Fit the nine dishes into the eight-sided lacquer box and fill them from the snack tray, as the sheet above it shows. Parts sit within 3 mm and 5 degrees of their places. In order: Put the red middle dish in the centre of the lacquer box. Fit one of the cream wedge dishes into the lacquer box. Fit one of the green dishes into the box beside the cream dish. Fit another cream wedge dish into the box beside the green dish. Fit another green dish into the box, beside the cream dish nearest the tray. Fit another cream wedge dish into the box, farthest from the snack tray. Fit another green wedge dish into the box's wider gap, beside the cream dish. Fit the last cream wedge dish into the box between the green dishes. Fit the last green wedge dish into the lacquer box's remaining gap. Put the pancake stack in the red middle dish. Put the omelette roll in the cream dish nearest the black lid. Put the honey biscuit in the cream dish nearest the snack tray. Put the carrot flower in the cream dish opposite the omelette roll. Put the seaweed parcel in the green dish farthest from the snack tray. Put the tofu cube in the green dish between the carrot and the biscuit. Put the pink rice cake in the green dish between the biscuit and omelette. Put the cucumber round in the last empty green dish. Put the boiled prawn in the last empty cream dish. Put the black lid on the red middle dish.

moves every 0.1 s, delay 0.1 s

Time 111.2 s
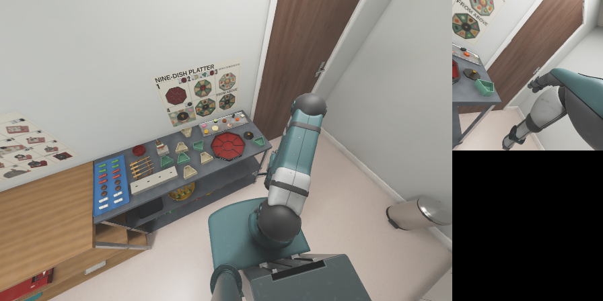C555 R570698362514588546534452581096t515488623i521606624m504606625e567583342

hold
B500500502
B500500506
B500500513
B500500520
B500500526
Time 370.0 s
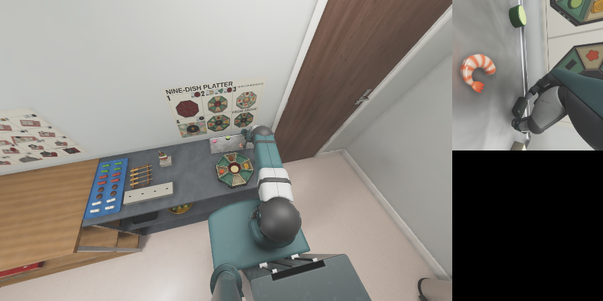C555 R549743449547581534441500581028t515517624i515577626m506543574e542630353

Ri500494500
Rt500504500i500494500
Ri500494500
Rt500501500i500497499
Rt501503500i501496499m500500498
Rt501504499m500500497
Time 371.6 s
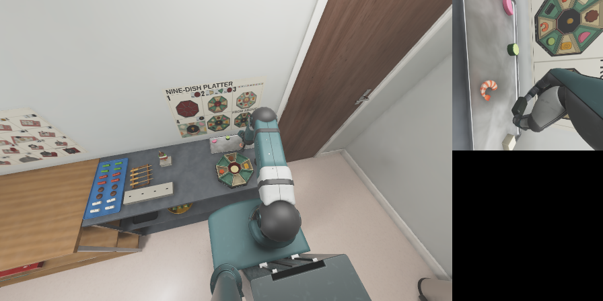C555 R538729426546581538435501576020t515521624i515570625m506543568e536601353

R472501436500493500500
R472501436499493500500
R471501435499493501500
R471501436499493501500
R472501436499492502500
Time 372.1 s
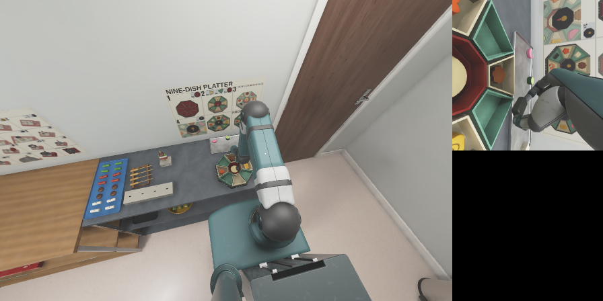C555 R523729393540581543426501568020t515521624i515570625m506543568e525596350

R472501436499492502500
R472502436499492503500
R473502438498492504500
R476504447498492504500
R482508461499494503500
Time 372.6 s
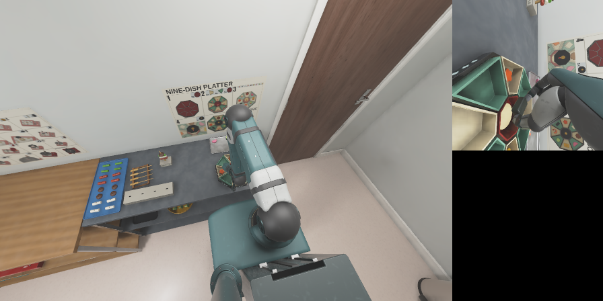C555 R509729361530583546417498556020t515521624i515570625m506543568e509600347

R489510476499496502500
R495506489
hold
hold
hold
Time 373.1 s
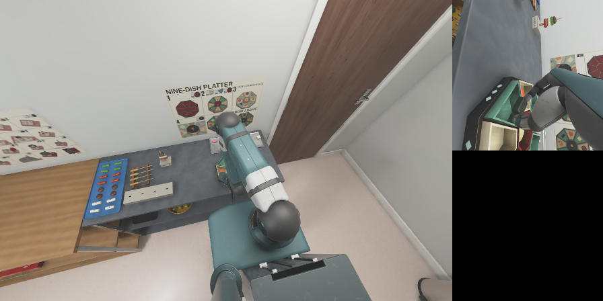C555 R505732352525585547415496552020t515521624i515570625m506543568e505605346

hold
R500502501501500500500
R500505501502499500500
R500506500
R500506500
hold
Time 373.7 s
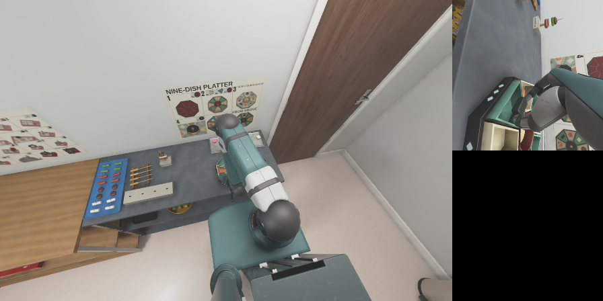C555 R505734353525584549414496552020t515521624i515570625m506543568e504607346

R500501500
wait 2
Rt499503500i500498500
Rt500499500i500499500
Rt500498500i500502500
Rt500496500i500504500
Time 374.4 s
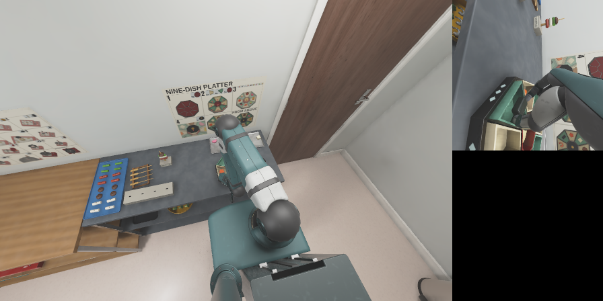C555 R505735353525584549414496552021t515520624i515570625m506543568e504608346

hold
Ri500504500m500500501
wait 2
Rt501499500
hold
R500497500t501498500
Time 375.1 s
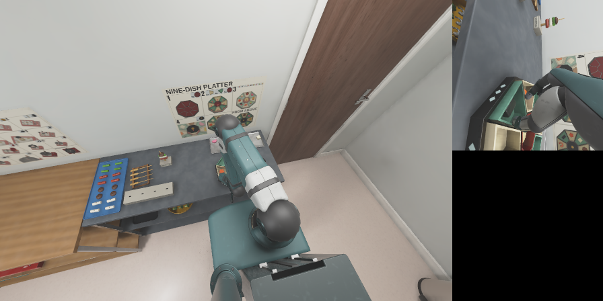C555 R505735353525584549414496552026t515518624i515576625m506543569e504608346

R500491500
R500490500t500499500m500500502
Rm500500503
Rm500500504
Rm500500503
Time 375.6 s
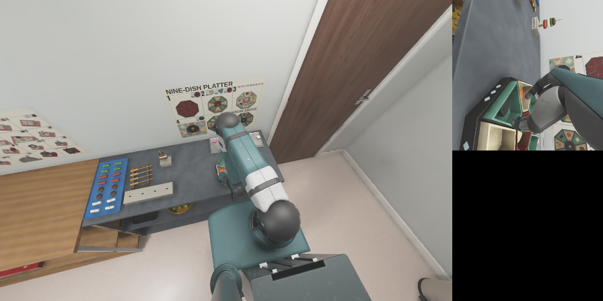C555 R505732353525584549414496552028t516517624i515576625m506543572e504605346

Rm500500502
R504499506500501500500t499503500i500497500
R511499516500504499500t500511499i501489499m500500499
R519500529500507498500t500504500i501495500m500501501
R527500540500509497500t501512498i501489498m500501498
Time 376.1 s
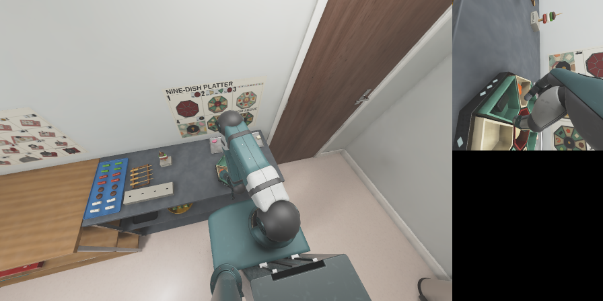C555 R509732359529583547417497556017t516524624i516569625m506543573e510603348

R532499548500510497500t499497500i499504500m500500501
R535498552500511497500
R536498553499511498500m500500502
R536498554499511499500t500497501
R536498553499510499500
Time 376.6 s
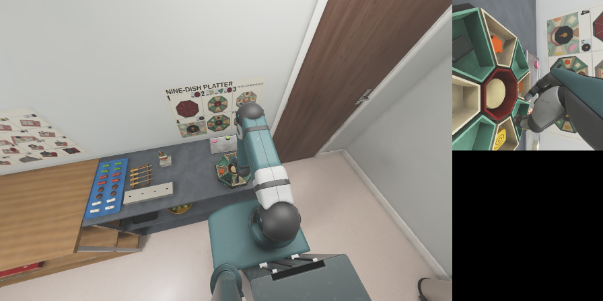C555 R527731385540582540429500571022t515521624i515573625m506544574e528597351

R537498553499510500500
R537498553499510501500
R537499553499510501500
R536498553499509501500
R536498553499509502500
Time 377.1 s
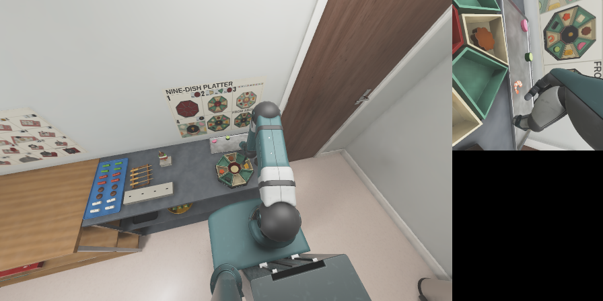C555 R544731410545584531441501581023t515520625i515573625m506544574e539598352

R536498553499509503500
R537498553499509503500
R535500551499508503500
R533502548500508503500
R526508538500506502500
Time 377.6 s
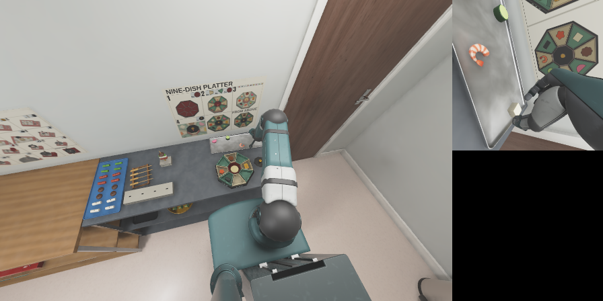C555 R565731440545587521456501590023t515520625i515573625m506544574e550611353

R515516522501503501500
R505517509501501501500
R500510502
hold
hold
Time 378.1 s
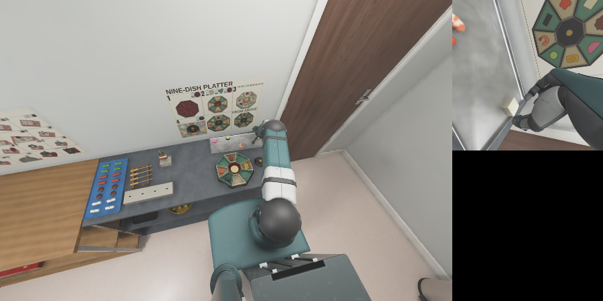C555 R569736446544588520459500591023t515520625i515573625m506544574e552621353

R500506501
R500511501501499499500
R500512500
R500510500
R500509500
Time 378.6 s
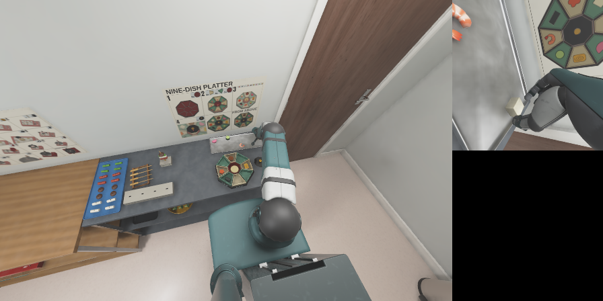C555 R569740446545587521458499591023t515520625i515573625m506544574e552626353

R500508500
hold
hold
hold
Rt500506500i500496500
hold
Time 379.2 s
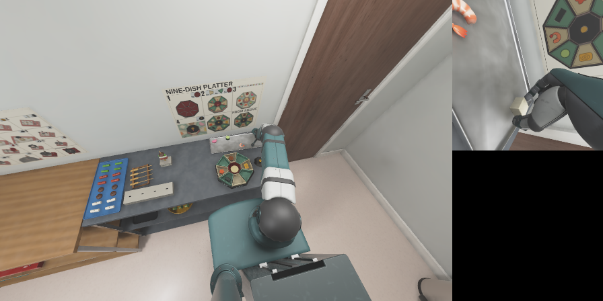C555 R569742446545587521458499591023t515521625i515573625m506544574e552629353

Rt500506500i500496500
Rt500505500i500496500
Rt500505500i500496500
Rt500500499i500498500
Rt500504499i500497499m500500499
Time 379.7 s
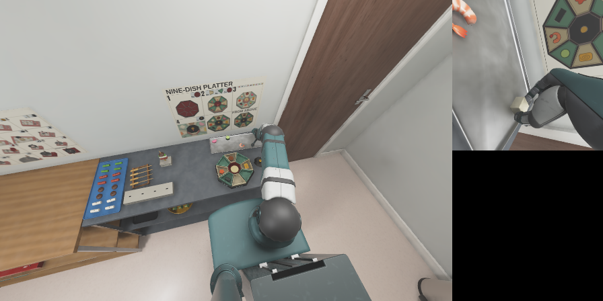C555 R569742446545587521458499591013t515528625i515568625m506544574e552629353

Ri501496499m500500497
R500499500t501505499
R500493500t500505499m500500497
R500486500m500500497
R500477500t500504499m500500497
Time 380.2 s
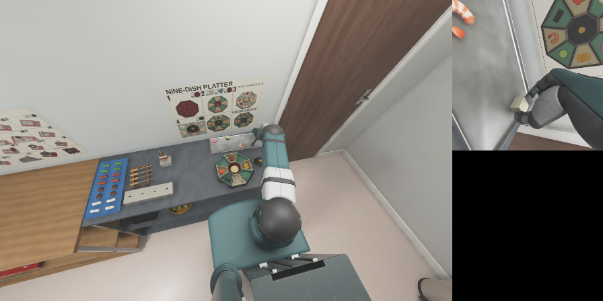C555 R569741446545587521458499591012t515528624i516568625m506544571e552627353

R497472498m500500497
R484473487499497499500
R470480474499493498500
R459489464499491497500
R454496459499490497500
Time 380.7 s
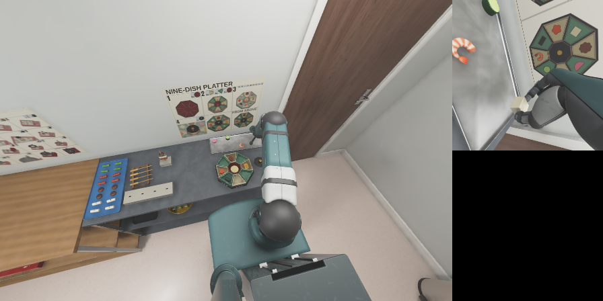C555 R560729439545586524453501588012t515528624i516568625m507544567e549610354

R453500458499490498500
R452501458500490498500
R450501457500489498500
R450501456499489499500
R451501456499489499500
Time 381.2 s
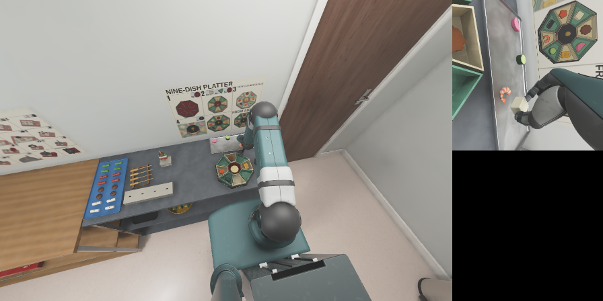C555 R533728415542584533435503576012t515528624i516568625m507544567e533597352

R451501458500488499500
R451501458500488500500
R451500457499488500500
R453500458499488501500
R456502461499489501500
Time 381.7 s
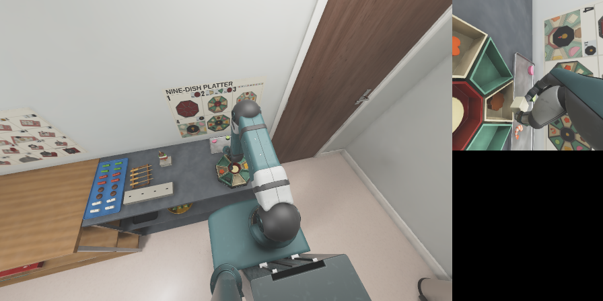C555 R508728393535584541421504561012t515528624i516568625m507544567e517593348

R466506470499492501500
R477510480499494501500
R487508490
hold
Rt502504499i500496499
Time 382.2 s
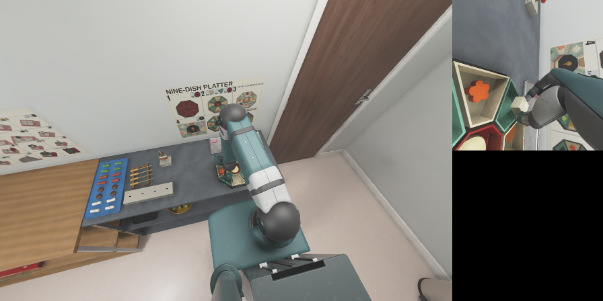C555 R498731384531585543415503553012t515528624i516568625m507544567e509595346

hold
hold
R500503499501500501500
R501506499
R501508499501500501500
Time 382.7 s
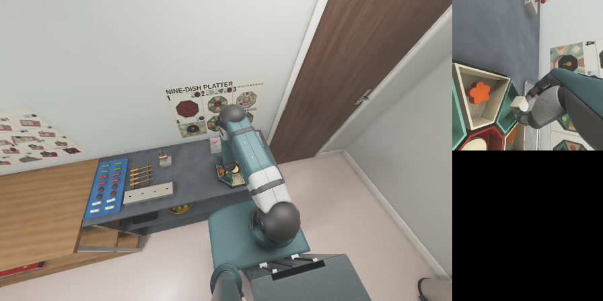C555 R497732384530585544415502553012t517528624i515568625m507544567e509596346

R501508500t499504499
hold
R500502500500500500500
hold
hold
R501499500
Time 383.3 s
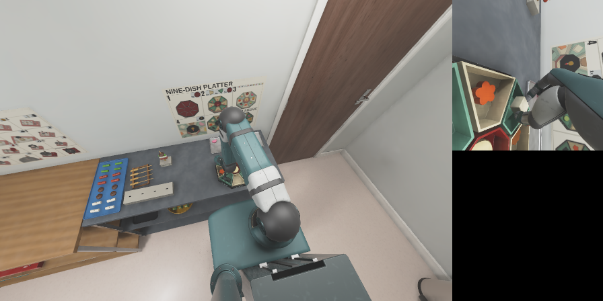C555 R497735384530585544416502553012t516528624i515568625m507544567e508599346

hold
R501500499499500500500
hold
hold
R501500500500500500500
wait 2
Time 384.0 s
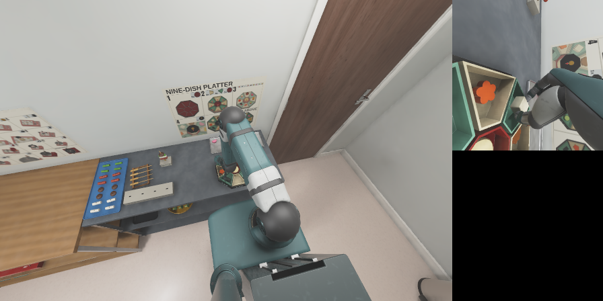C555 R498734384530585544416502554013t516528624i515568625m507544567e509599346

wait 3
Rt500502500i500498500
Rt500501500i500499500
Rt500498500i500502500
Rt500496500i500503500
Rt500497500i500503500
Rt500497500i500501500m500500501
Rt500497500m500500504
Rm500500505
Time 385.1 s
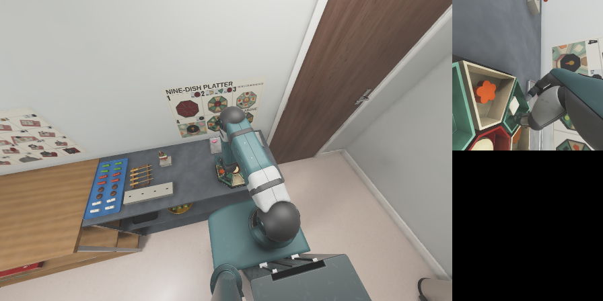C555 R498734384530585544416502554018t515525624i515571625m507544567e509599346

R500497500i500501500m500500505
R500491500m500500502
R501490500m500500502
R501494500
hold
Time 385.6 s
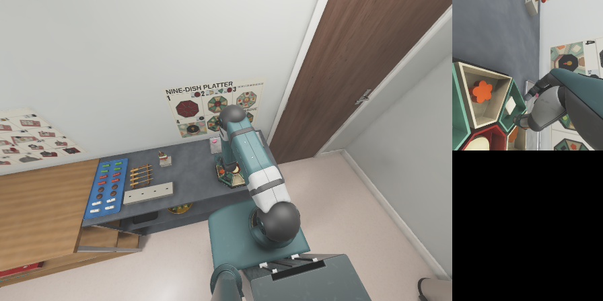C555 R498732384530585544416502554020t515522624i515572625m507543573e509596346

R500500500
hold
R498500507499502501500t500503500i500497500
R494499520497505504500t500507499i501494499m500500498
R488498535495508506500t500502500i500498500m499500500
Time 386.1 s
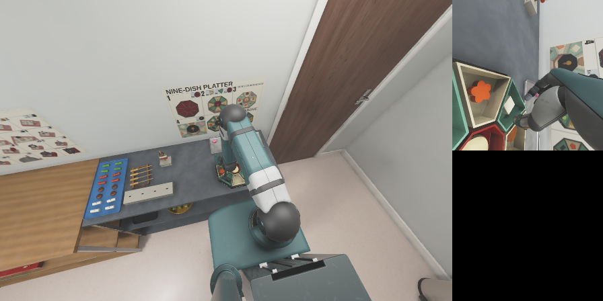C555 R498732384530585543416502554020t515523624i515572625m507543574e509596346

R484498546493511508500t500498500i500501500m500500501
R482498554492514510500
R480498559491515511500
R479497561491515511500
R479497561491516510500
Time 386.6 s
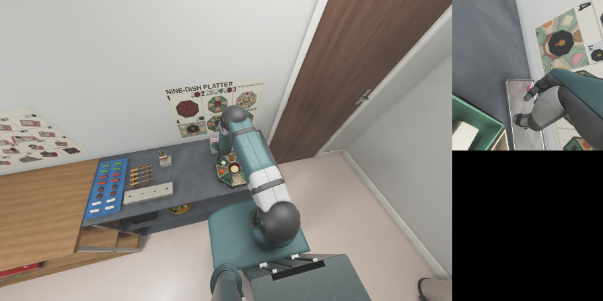C555 R488731411523594523431499573019t515523624i515570625m507543574e511601348

R481499557492515510500
R483504550494513509500
R488511536496510506500
R493519519498505504500
R497518506
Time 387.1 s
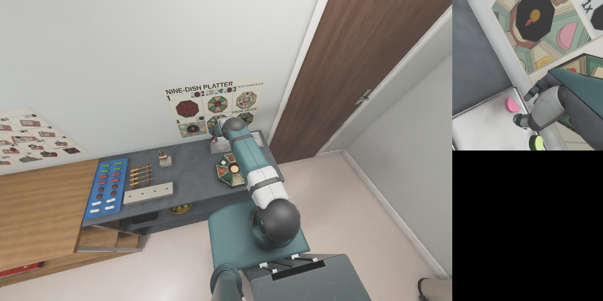C556 R480734435513599506450501587019t515523624i515570625m507543574e511621350

R499510501
R500502500501500500500
hold
hold
R500506501500501501500
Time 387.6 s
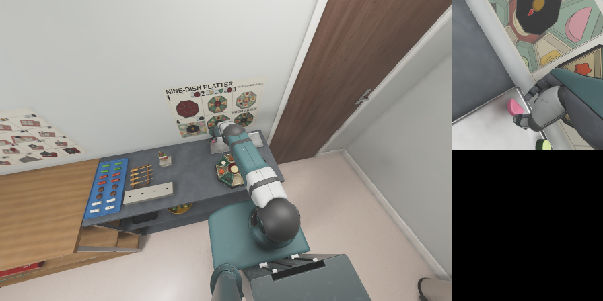C555 R479738436512599507451500587019t515523624i515570625m507543574e511623349

R500511502500503502500
R501513501
R501511501
R500509500
R500508499
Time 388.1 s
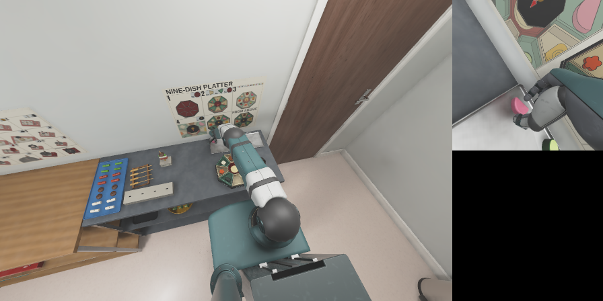C555 R480742437511599506453499588019t515523624i515570625m507543574e512629349

R499504500
R500502500
hold
hold
Rt500505500i500496500
hold
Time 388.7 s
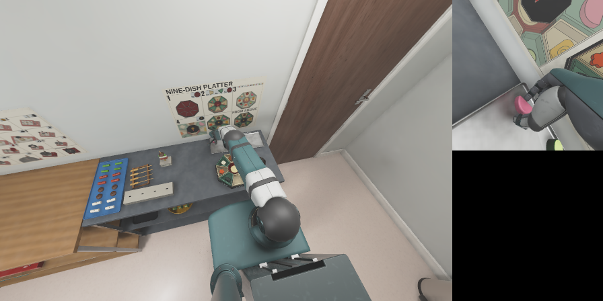C555 R480744436511599506453499588019t515523624i515570625m507543574e512632349

Ri500496500
Rt500504500i500496500
Ri500496500
Rt500504500i500496500
Rt500502499i500498499
Rt500506498i500494498m500500498
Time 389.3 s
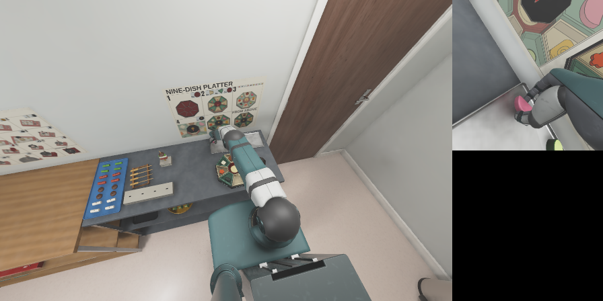C555 R480744436511599506453499588010t515529624i515565626m507543574e512631349

Rt500509497i501491497m500500497
Rm500500497
R500500500499501500500t501509498i502491498m500500497
R500500501498505503500t501508498m500500497
R501500501497510507500i501492498m500500497
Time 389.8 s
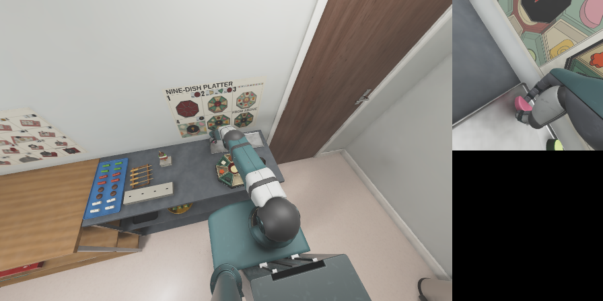C555 R480744436510599506453500588007t515531623i516563625m507544571e512632349

R502500501495516511500t501508498m500500497
R503500501495520514500
R504500500496523516500i501492498m500500497
R504500500497524517500
R504501500498524519500t501508498m500500497
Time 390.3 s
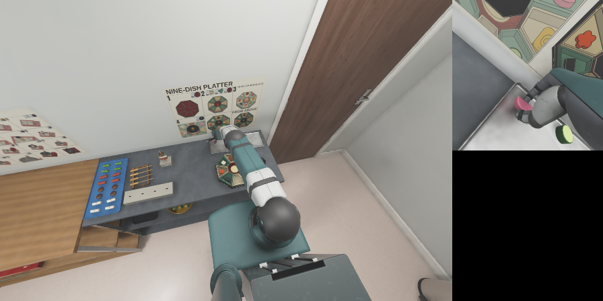C555 R480744437487599499486500599006t515532624i516562625m507544566e514631349

R504502499500524520500
R504502497502523520500
R503502498503520520500t501509498i501492498m500501498
R502502498504516516500
R502501498503511512500
